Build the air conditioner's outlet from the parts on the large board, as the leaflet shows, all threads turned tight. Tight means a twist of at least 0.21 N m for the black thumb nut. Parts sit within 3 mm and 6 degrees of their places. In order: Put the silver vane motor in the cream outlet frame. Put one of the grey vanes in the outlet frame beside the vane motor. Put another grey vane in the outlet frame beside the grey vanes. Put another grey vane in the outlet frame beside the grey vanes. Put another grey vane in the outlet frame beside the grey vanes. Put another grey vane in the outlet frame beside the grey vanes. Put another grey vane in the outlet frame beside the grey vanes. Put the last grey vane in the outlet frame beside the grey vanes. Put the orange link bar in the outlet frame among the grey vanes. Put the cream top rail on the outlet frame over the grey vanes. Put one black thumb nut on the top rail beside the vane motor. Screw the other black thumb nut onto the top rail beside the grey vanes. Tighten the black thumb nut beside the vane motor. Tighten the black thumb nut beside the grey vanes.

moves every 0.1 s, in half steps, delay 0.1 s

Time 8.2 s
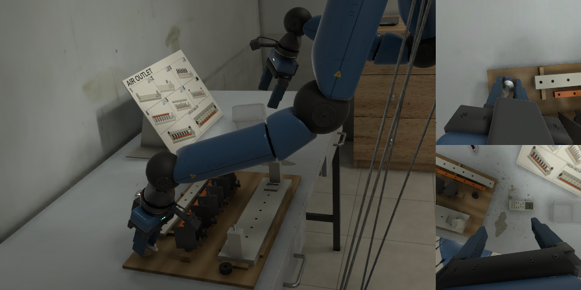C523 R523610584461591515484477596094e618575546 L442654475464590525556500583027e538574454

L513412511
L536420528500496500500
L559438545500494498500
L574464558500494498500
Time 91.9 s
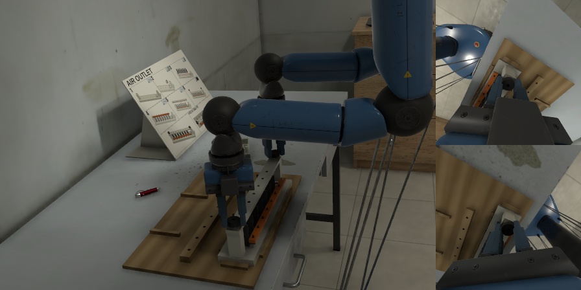C523 R523636542500600500598500520025e602577553 L494636463500600500400500510027e573577450

R502502500500616500500 L500504500500616500500
R500502500500616500500 L500504500500616500500
R500502500500616500500 L500504500500618500500
R500502500500616500500 L500504500500618500500
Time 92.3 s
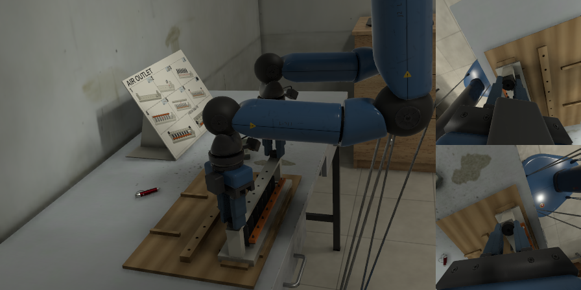C523 R523636542500600500577500437025e602577553 L494636463500600500444500583027e573577450

R500502500500616500500 L502504500500616500500
R500502500500616500500 L502504500500616500500
R500502500500616500500 L502504500500618500500
R500502500500616500500 L502504500500618500500
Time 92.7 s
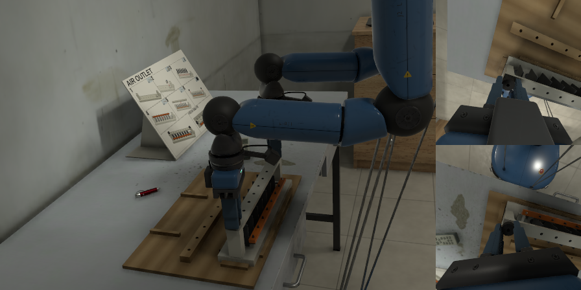C523 R523636542500600500511500401025e602577553 L494636463500600500518500598027e573577450

R500502500500616500500 L502504500500616500500
R500502500500616500500 L502504500500616500500
R500502500500616500500 L501504498500618500500
R500502500500616500500 L501504498500618500500
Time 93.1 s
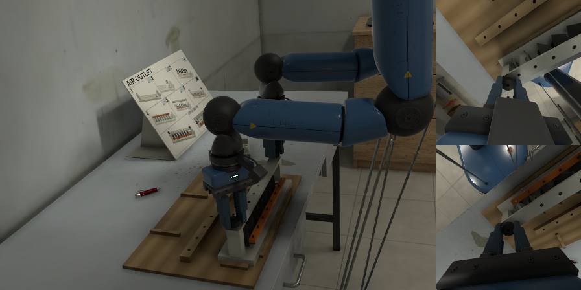C523 R523636542500600500430500429025e602577553 L494636463500600500588500548027e573577450

R500502500500616500500 L501504498500616500500
R500502500502616500500 L501504498500616500500
R500502500500616500500 L500504498498616500500
R500502500500616500500 L500504498498616500500
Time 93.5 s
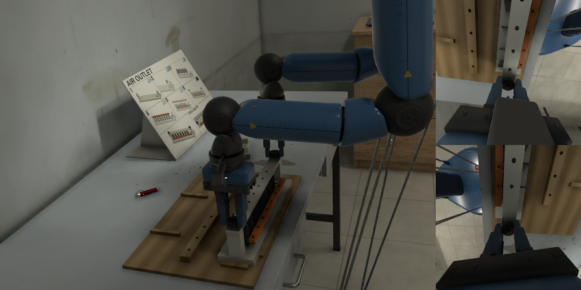C523 R523636542500600500402500520025e602577553 L494636463500600501588500452027e573577450

R500502500500616500500 L500504498500618500500
R500502500500608500500 L500504498500610500500
R500502500500566498500 L500504498500568500500
R500502500500522500500
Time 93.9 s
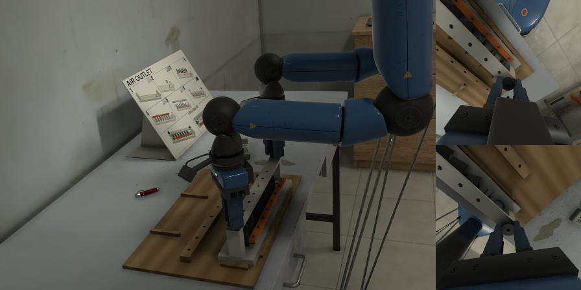C523 R523636542500600500452500588025e602577553 L494636463500600500521500402027e573577450

R500502500500504500500 L500504498500504500500
hold
L500500500
hold
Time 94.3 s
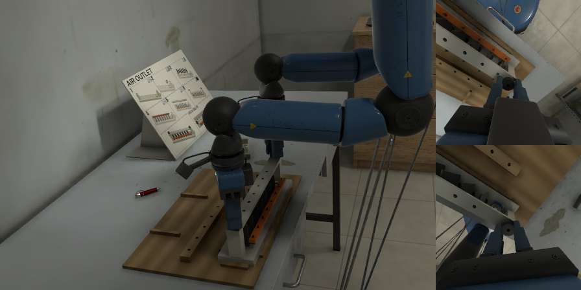C523 R523636542500600500461500592025e602577553 L494636463500600500511500401027e573577450

hold
hold
R500502500500500500511 L500500500500500500510
hold
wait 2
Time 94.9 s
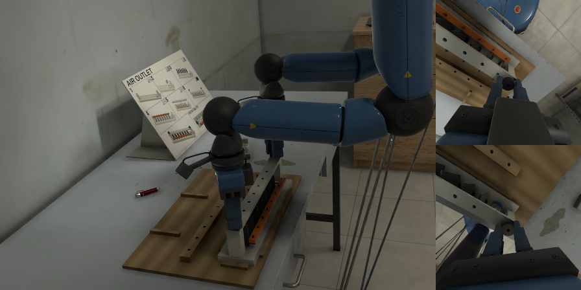C523 R523636542500600500462500592025e602577553 L494636463500600500511500401031e573577450

hold
hold
hold
R500502500500498500500
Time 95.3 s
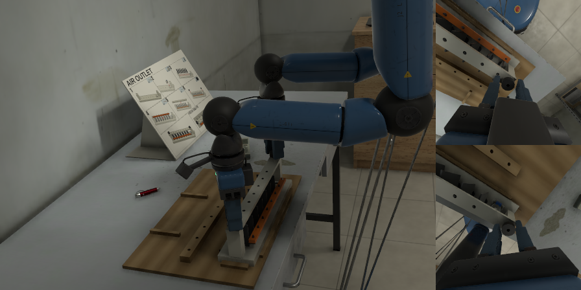C523 R523636542500600500462500592036e602577553 L494636463500600500511500401037e573577450

R500500500500496500500 L500500500500496500500
R500498500500462500500 L500500500500462500500
R500498500500416500500 L500502500500416500500
R500500500500394500500 L502502500500392500500
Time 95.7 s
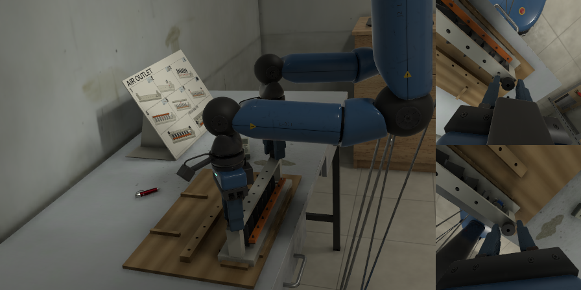C523 R523636542500600500450500587036e602577553 L494636463500600500523500403037e573577450

R500500500500390500500 L502500500500386500500
R500500500500390500500 L500500500500386500500
R502500500500390500500 L500500500500386500500
R502500500500390500500 L500500500500386500500
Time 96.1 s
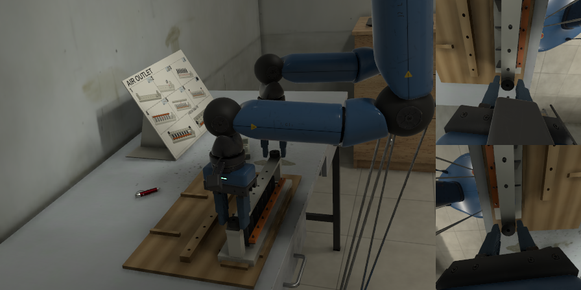C523 R523636542500600500402500522036e602577553 L494636463500600500588500453037e573577450

R500498500500390500500 L500498500500386500500
R500498500500390500500 L500498500500386500500
R500500500500390500500 L500500500500386500500
R500500502500390500500 L500500500500386500500
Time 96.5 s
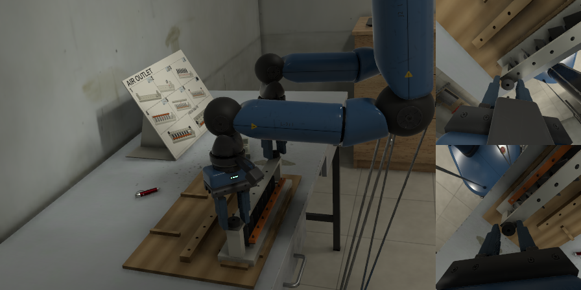C523 R523636542500600500426500433036e602577553 L494636463500600500588500548037e573577450

R500500502500390500500 L500500500500386500500
R500500500500390500500 L500498500500386500500
R500500500500390500500 L500498500500386500500
R500498500500390500500 L500500500502386500500
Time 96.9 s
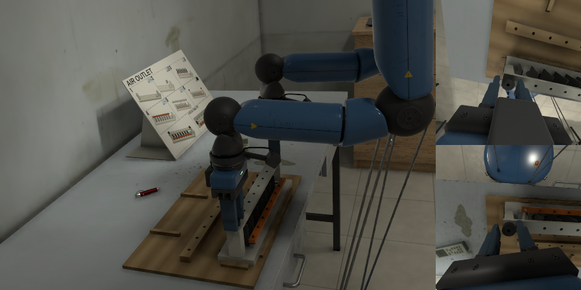C523 R523636542499600500501500400036e603577553 L494636463500600500519500598037e573577450

R500498500502390500500 L500500500502386500500
R500500500502390500500 L500498500500386500500
R502500500500390500500 L500498500500386500500
R502500500500390500500 L500500500500386500500
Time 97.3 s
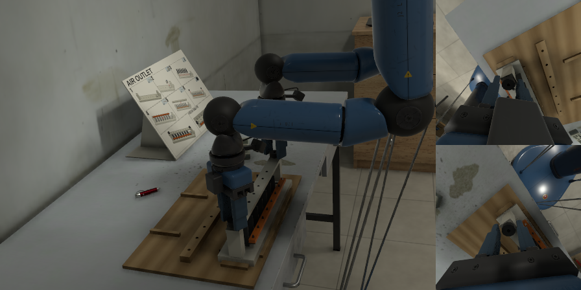C523 R523636542500600500575500434036e602577553 L494636463500600500437500578037e573577450

R500500500500390500500 L500500500500386500500
R500498500500390500500 L500498500500386500500
R500498500500390500500 L500498500500386500500
R500500500500390500500 L500500500500386500500
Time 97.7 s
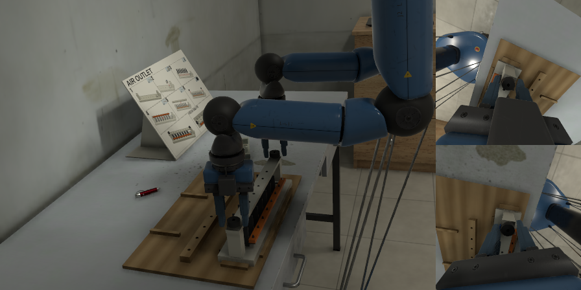C523 R523636542500600500600500502036e602577553 L494636463500600500401500512037e573577450

R500500500500390500500 L500500500500386500500
R500500500500390500500 L500498500500386500500
R500500500500392500464 L502498500500390500463
R502498500500428500500 L500500500500426500500
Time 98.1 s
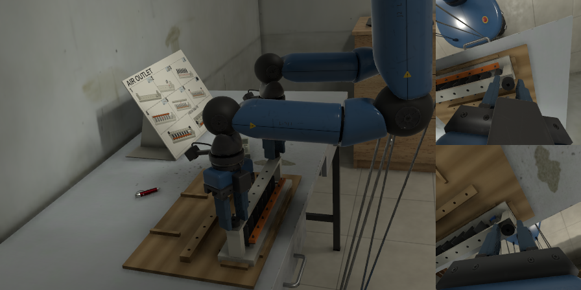C523 R523636542500600500556500583036e602577553 L494636463500600500435500424037e573577450

R502498500500472500500 L500500500500470500500
R500500500
hold
hold
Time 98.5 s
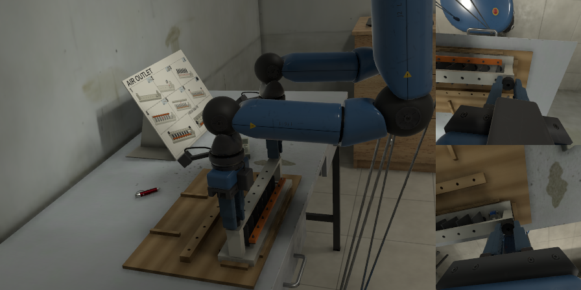C523 R523636542500600500536500593025e602577553 L494636463500600500454500411027e573577450

R500500500500504500500 L500500500500504500500
R500500500500538500500 L500500500500540500500
R500500500500582500500 L500500500500586500500
R500500502500606500500 L500500500500610500500
R500500502500610500500 L500500500500614500500
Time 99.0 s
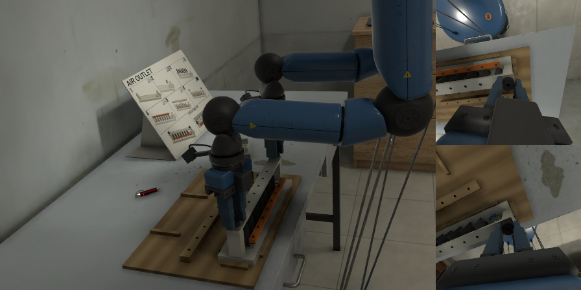C523 R523636542500600500563500578025e602577553 L494636463500600500428500431027e573577450

R500500502500610500500 L500500500500614500500
R500500502500610500500 L500500500500614500500
R500500502500610500500 L502500500500614500500
R502500501500610500500 L502500500500614500500
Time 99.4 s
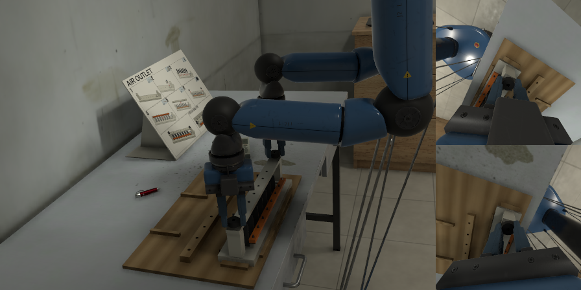C523 R523636542500600500600500504025e602577553 L494636463500600500401500511027e573577450

R503500503500610500500 L502500500500614500500
R503500503500610500500 L502500500500614500500
R503500503500612500500 L502500500500614500500
R502502501500612498500 L502500500500614500500
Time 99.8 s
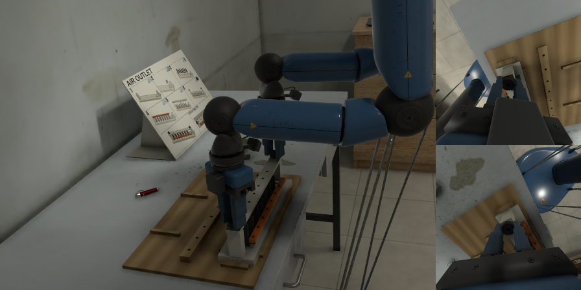C523 R523636542499600500570500428025e603577553 L494636463500600500445500583027e573577450

R502502501500610498500 L500500500500614498500
R504500501500610498500 L500500500500614498500
R504500501500610498500 L502500500500614500500
R504500501502610500500 L502500500500614500500
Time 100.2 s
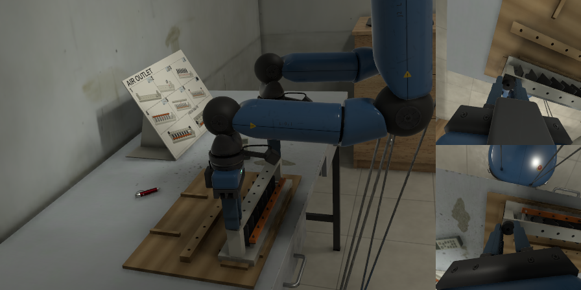C523 R523636542499600500492500400025e602577553 L494636463500600500528500596027e573577450

R504500499500610500500 L502500500500614500500
R502500500500612498500 L502500500500614500500
R502500500500610498500 L502500500500614500500
R502500500500610500500 L500500500500616500500
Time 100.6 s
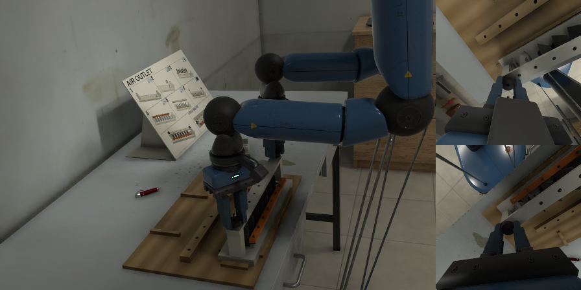C523 R523636542500600500420500440025e602577553 L494636463500600500592500540027e573577450

R502500500500610500500 L500500498500614500500
R501500498500610500500 L500500498500614500500
R500500498500610500500 L500500498500614500500
R500500498500610500500 L500500498500614500500
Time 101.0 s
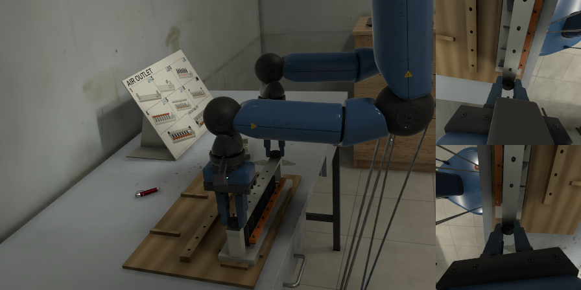C523 R523636542500600500402500521025e602577553 L494636463500600500589500455027e573577450

R500500498500610500500 L500500498500614500500
R500500498500608500500 L500500500500612500500
R498500499500574500500 L500500500500574500500
R498500500500528500500 L500500500500528500500
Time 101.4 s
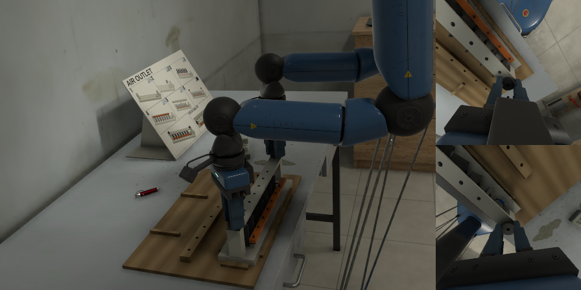C523 R524636542500600500450500586025e602577553 L494636463500600500523500403027e573577450

L500500500500506500500
hold
R498500499500500500511 L500500500500500500510
hold
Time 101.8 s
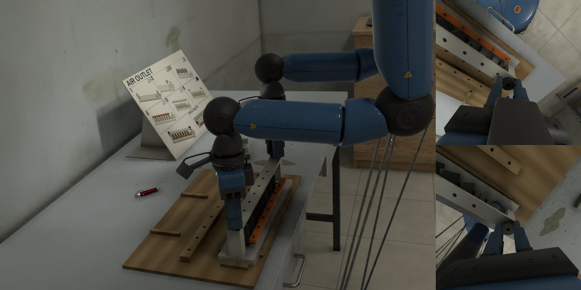C523 R524636542500600500461500592025e602577553 L495636463500600500510500401027e573577450

hold
hold
R500500500500496500500 L498500499500496500500
R500500500500462500500 L500498500500460500500
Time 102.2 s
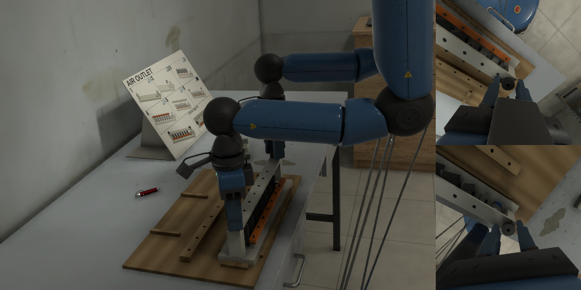C523 R523636542500600500461500592036e602577553 L494636463500600500511500401037e573577450

R500500502500418500500 L500498500500414500500
R502500501500394500500 L500500500500392500500
R502500500500390500500 L500500500500386500500
R500500500500390500500 L500500500500384500500
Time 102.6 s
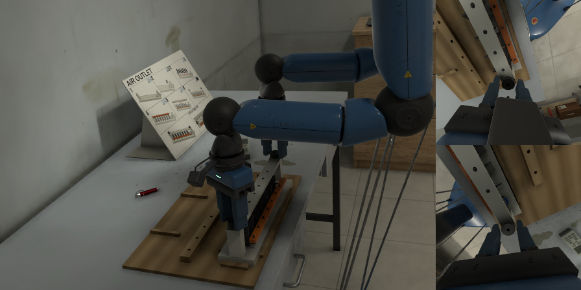C523 R523636542500600500420500560036e602577553 L494636463500600500560500420037e573577450

R500498500500390500500 L500500500500384500500
R500498500500390498500 L502500500500384500500
R500500500500390498500 L502498500500386500500
R500500500500392500500 L500498500500386500500
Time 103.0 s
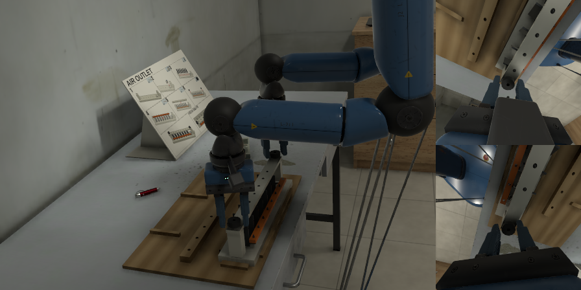C523 R523636542500600500402500480036e602577553 L494636463500600500600500497037e573577450

R500500500500392500500 L500500500500384500500
R500500500500390500500 L500500500500384500500
R500500500500390500500 L500500500500384500500
R502500500500390500500 L500500500500386500500
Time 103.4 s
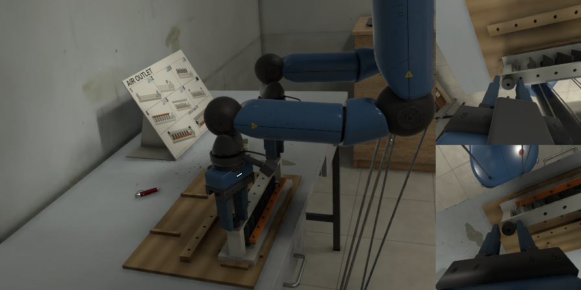C523 R523636542500600500459500409036e602577553 L494636463500600500557500582037e574577450

R502500500500390500500 L500500500502386500500
R500500500500390500500 L500500500502384500500
R500498500500390500500 L500500500500384500500
R500498500500390500500 L500498500500384500500
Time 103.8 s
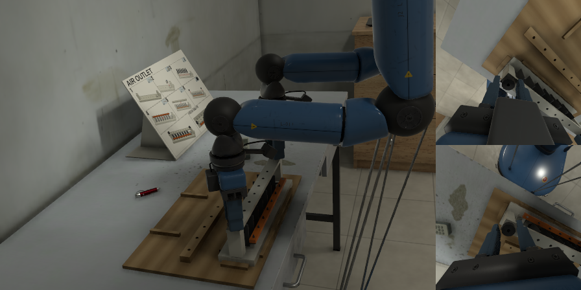C523 R524636542500600500541500409036e603577553 L494636463500600500472500596037e573577450

R500500500500390500500 L500498500500384500500
R500500500500390500500 L502500500500386500500
R500500500500390500500 L502500500500386500500
R500500500500390500500 L500500500500384500500
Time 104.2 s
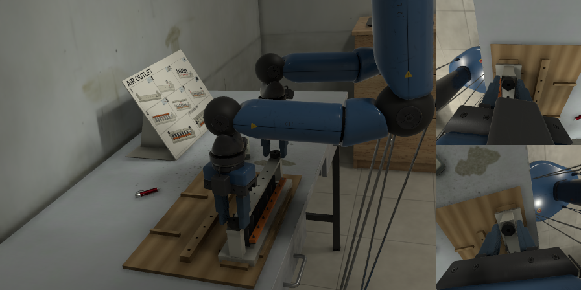C523 R523636542500600500595500470036e603577553 L495636463500600500408500540037e573577450

R502500500500390500500 L500500500500384500500
R502500500500392500500 L500500500500386500500
R500500500500392500500 L500498500500386500500
R500498500500390500500 L500498500500384500500
